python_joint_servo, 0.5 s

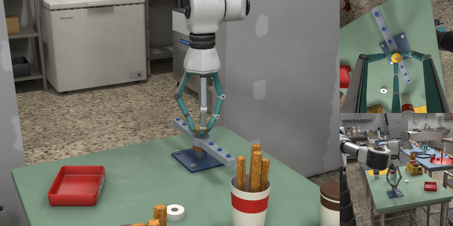R joints 77 46 -89 134 77 -90 -48, 421 -113 82, 0 0 -100, -71 70 0, 25, tips 0 -19 199, 17 9 199, -16 8 199. Torso joints 430. Base. Camera 784 867 522, -26 -90 -36, -96 28 -1
arm.servo_j([1.346, 0.807, -1.561, 2.338, 1.337, -1.576, -0.833])
arm.gripper.move(0.025)
arm.move_thumb(0.000, -0.019, 0.199)
arm.move_index(0.017, 0.009, 0.199)
arm.move_middle(-0.016, 0.008, 0.199)
torso.move(0.430)
base.move(0.000, 0.000, 0.000)

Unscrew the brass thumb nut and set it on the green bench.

arm.servo_j([1.417, 0.809, -1.639, 2.346, 1.353, -1.524, -2.145])
arm.gripper.move(0.010)
arm.move_thumb(0.000, -0.008, 0.196)
arm.move_index(0.004, 0.000, 0.194)
arm.move_middle(0.000, 0.005, 0.194)
